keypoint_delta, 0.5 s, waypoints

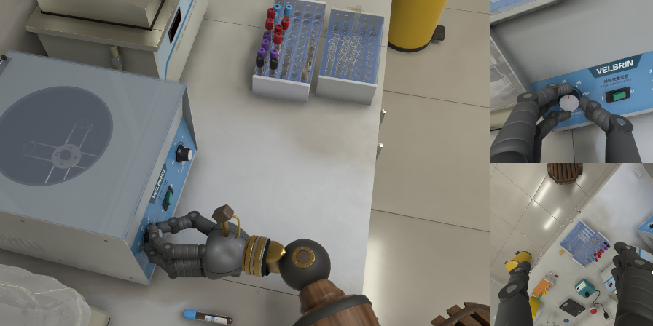R 283 358 688, 0 100 0, -84 0 -54, 126, tips 0 -75 145, 23 74 147, 0 74 147, -23 74 147. L -142 724 299, -96 14 25, 28 33 90, 27, tips 0 20 144, 23 -7 142, 0 -25 147, -23 -6 142. Camera 809, -1 86 52, 100 1 0

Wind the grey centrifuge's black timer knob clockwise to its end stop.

R499500499501499500501499501 L501499498492514463507483537t500478490i500500500m500524492r500500500
